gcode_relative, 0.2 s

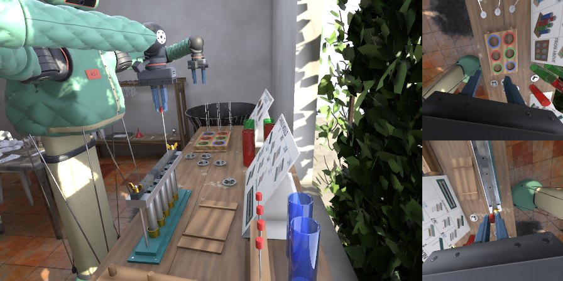R 560 -240 361, 1 -1 -100, -99 -11 -1, 12. L 464 434 369, 0 0 -100, 96 -27 0, 50. Camera 946 -962 510, -28 90 -32, 96 27 -7

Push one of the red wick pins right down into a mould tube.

T1 G91 G1 X-0.7 Y-1.1 Z-32.8 A0.4 B-0.4 C0.5 S0.5
T2 G91 G1 X0.4 Y0.0 Z-0.2
